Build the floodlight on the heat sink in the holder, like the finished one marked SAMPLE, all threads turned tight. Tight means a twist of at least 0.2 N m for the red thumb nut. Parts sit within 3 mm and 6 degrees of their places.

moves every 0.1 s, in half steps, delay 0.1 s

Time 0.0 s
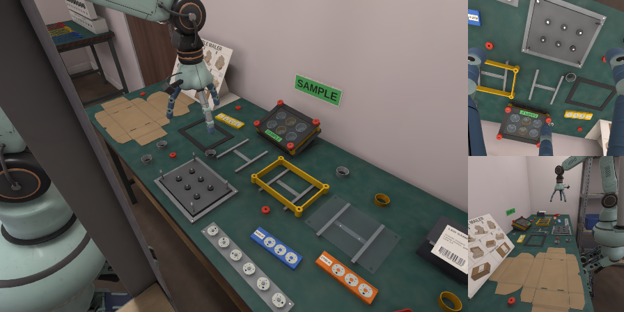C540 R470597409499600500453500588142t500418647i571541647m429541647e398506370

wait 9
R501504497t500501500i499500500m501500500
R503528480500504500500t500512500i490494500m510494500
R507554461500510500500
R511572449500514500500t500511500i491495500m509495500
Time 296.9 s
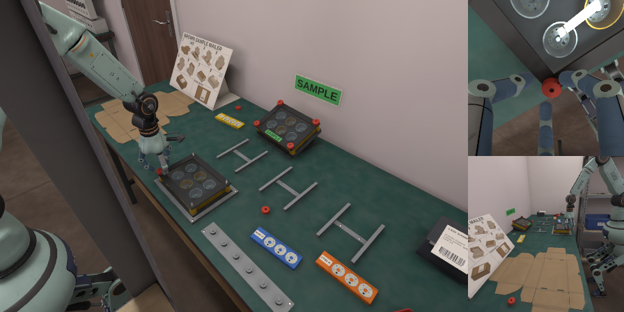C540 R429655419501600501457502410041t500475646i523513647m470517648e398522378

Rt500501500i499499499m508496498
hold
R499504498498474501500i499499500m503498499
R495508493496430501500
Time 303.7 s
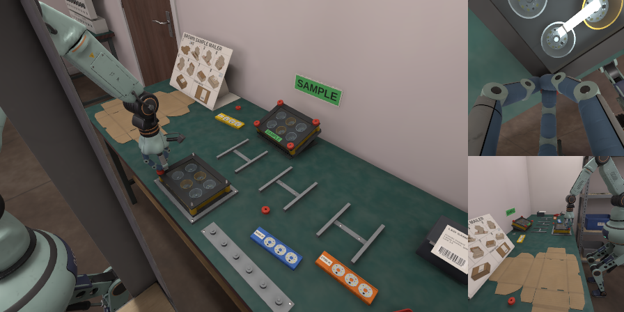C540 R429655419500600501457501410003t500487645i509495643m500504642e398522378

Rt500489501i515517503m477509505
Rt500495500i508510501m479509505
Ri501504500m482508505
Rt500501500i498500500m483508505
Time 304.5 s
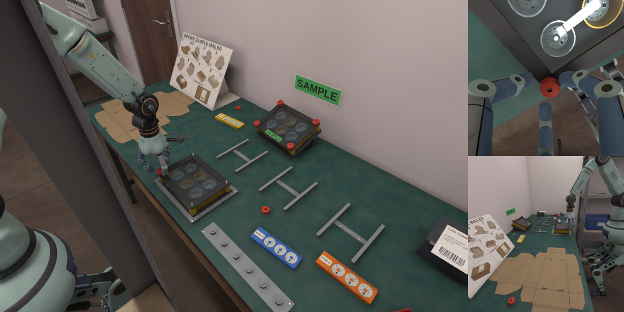C540 R429655419500600501457501410042t500474647i523514647m469517649e398522378

Rt500501500i499499500m509496498
hold
R499502498498478501500
R497508497498436501500
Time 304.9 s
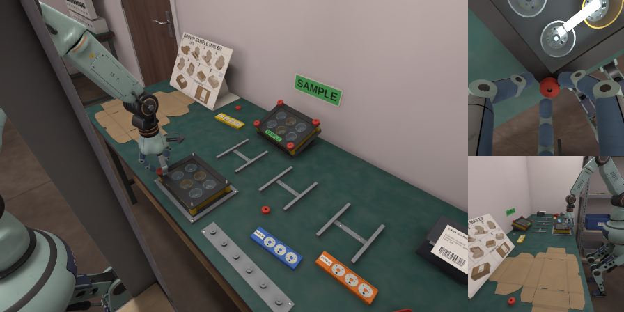C540 R429655419500600501457501410034t500475646i521513646m477513647e398522378

R494510496500406500500
R497506497500396500500
R499500498499396498500
R500500500499396498500
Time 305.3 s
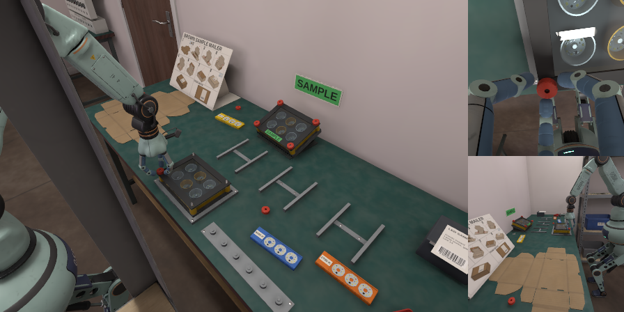C540 R428657418500600500526500404033t500475647i521512646m478513647e398523379

R498500501500394500500
R501500502500396500500
R502500499500394500500
R500500500500394500500
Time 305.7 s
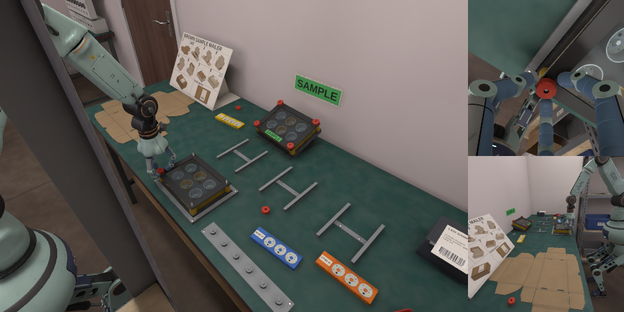C540 R428657418500600500582500443033t500475647i521512646m478513647e398523379

R500500500500396500500t500505500i496498500m504497500
R500500500499396498500
R500500500499416498500t500505500i496498500m504498500
R500500500500458500500t500501500i496497500m505498500
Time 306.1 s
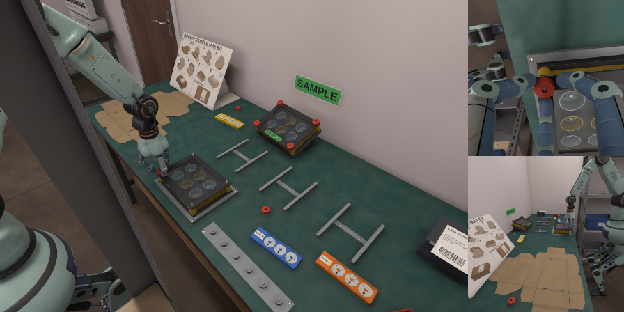C540 R428657418500600500598500520028t500478647i519511647m481511647e398523379

Rt500499500i496497500m505498500
Ri496497500m501500500
R500500500500500500500i496498500
Rt500505498i495498498m506497497
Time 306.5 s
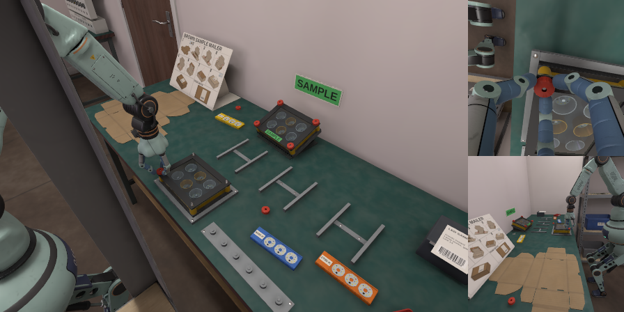C540 R428657418500600500593500538023t500478647i515508647m482510647e398523378

Rt500512495i487493492m515492492
Rt500515494i484491490m519489490
R500500500500512500500t500515493i482489488m521488488
R500500500500536500500
R500500500500556500500i482490489
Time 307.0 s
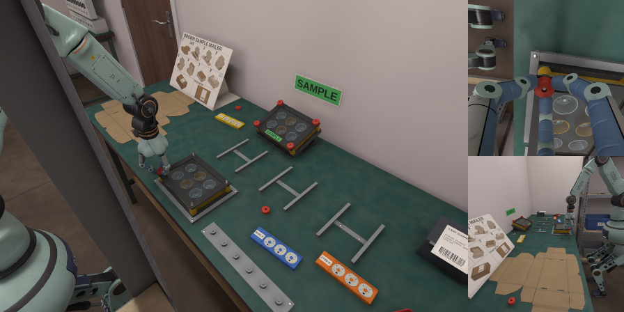C540 R428657418500600500595500531019t500481646i514507646m485509646e398523379

R499498503500562500500m518488489
R499498503500564500500t500516492i477492486m519484487
R500500500500564500500t500518491i475493485m520480485
R500500500501564502500t500517492i476496487m519479486
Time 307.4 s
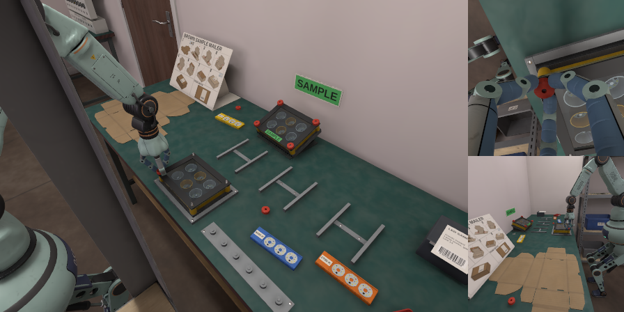C540 R428657418500600500599500484018t500482646i515503645m488514646e398523379

R500498500501562502500t500517491i475498486m518476484
R499498498500562500500t500519490i472499485m518472482
R497498497500562500500m518470481
R494498496500564500500i475501487m516468482
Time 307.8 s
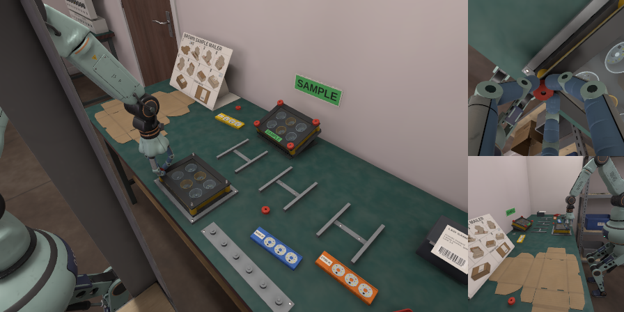C540 R429657418500600500581500441016t500483645i512500644m492517645e399523379

R494498496500564500500t501518490i476503488m514466482
R492498495499564503500t501517491i477505489m512465482
R490498495499562503500t501517491i478507490m510463482
R490498495500554500500t501517490i478510490
